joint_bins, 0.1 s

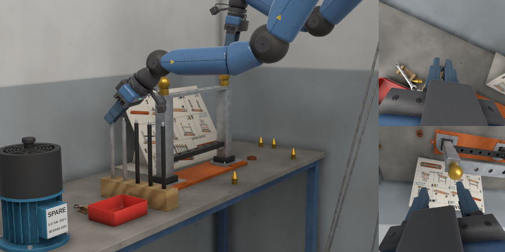R joints 0 40 79 3 -110 163, 670 -201 411, 15 5 -99, -33 95 0, 56. L joints 10 24 63 -6 -42 9, 722 343 237, 68 19 -71, 27 -96 1, 11. Torso joints 822. Base. Camera -434 1479 483, 60 -78 -17, -79 -61 -1

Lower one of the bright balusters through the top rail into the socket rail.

130 128 137 132 131 132 151 128 127 139 129 118 127 0 128 128 128 128
